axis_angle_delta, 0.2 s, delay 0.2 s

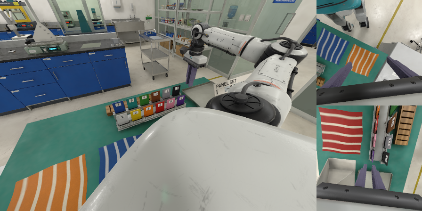R 219 -673 208, 0 0 -100, 78 -63 0, 18. L 412 156 338, 0 0 -100, 4 100 0, 128. Base. Head -62 42. Camera 109 -74 550, 35 -66 -67, -88 -47 0

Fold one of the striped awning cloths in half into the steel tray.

right position: 5.1 1.9 0.0; rotation: 0.02 0.02 1.00 4.2
left position: 0.0 0.0 0.0; rotation: -0.33 -0.23 -0.92 0.1
base: 0.0 0.0 -4.3
head: 0.1 0.0
